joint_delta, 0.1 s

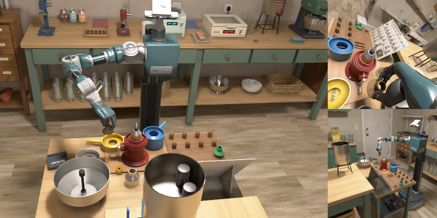R joints 58 77 -52 100 105 -66 -36, 503 -313 237, 0 1 -100, 61 80 1, 24, tips 15 27 124, 24 65 125, 6 66 125, -10 42 56, -22 42 51. Torso joints 693. Base. Camera 1783 -324 1209, -81 18 -56, 17 98 8

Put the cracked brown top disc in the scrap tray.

R456527498449532529424485t501508498i499496499m500497499r500500500l501500500 B500500500
